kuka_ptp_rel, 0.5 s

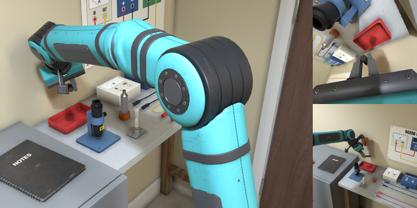R joints 28 15 91 -28 53 26, 745 -465 137, 14 -51 -85, 68 67 -29, 15. Camera 83 458 723, 33 -80 -50, -92 -40 3

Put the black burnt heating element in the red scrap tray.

PTP_REL {A1 -0.96, A2 4.38, A3 -0.94, A4 -2.86, A5 1.78, A6 35.40}
GRIP(0.4)
